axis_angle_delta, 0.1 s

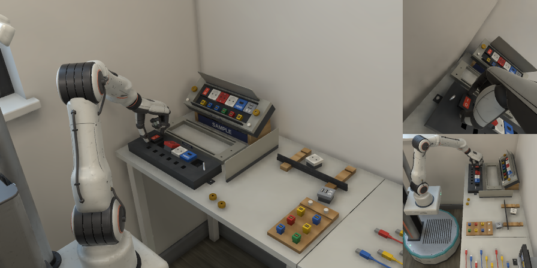R 537 374 62, 1 -1 -100, 100 -1 1, 31, tips 22 30 177, 22 103 179, 10 61 99, -14 58 88, -31 58 77. Base. Camera -303 -835 929, 57 64 -52, 71 -70 -8

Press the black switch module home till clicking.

position: 0.1 0.0 0.4; gripper: 3.1; thumb: 0.0 0.0 0.0; index: -0.1 0.0 -0.1; middle: -0.1 0.0 0.6; ring: 0.0 0.0 0.3; little: 0.1 -0.1 0.5
base: 0.0 0.0 0.0
